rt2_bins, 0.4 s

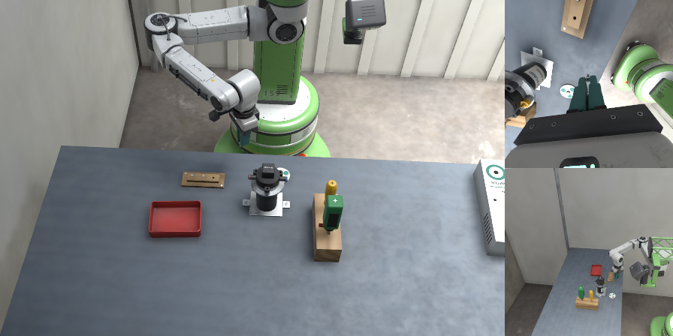R 625 -109 990, 0 0 -100, -87 -50 0, 8. Base. Camera 1807 -58 2344, -62 -1 -78, -4 100 2

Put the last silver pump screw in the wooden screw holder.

0 163 79 92 128 128 128 255 128 128 128
